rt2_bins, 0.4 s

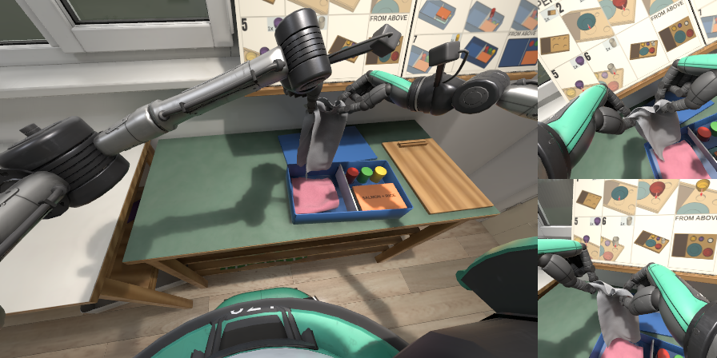R 486 -240 304, 20 65 -73, 97 -7 21, 0, tips 17 41 123, 21 55 125, 7 45 63, -10 43 56, -22 42 51. L 492 -163 316, 18 -28 -94, -98 6 -21, 0, tips 15 -37 126, 17 -50 125, 7 -45 63, -10 -43 56, -22 -42 51. Base. Head -8 49. Camera 114 -11 569, 58 -9 -81, -14 -99 1

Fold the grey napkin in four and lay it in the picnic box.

0 93 131 129 128 143 128 255 128 128 128 128 128 128 128 128 128 128 128 128 128 128 128 94 131 129 128 141 128 255 128 128 128 128 128 128 128 128 128 128 128 128 128 128 128 128 128 128 128 128
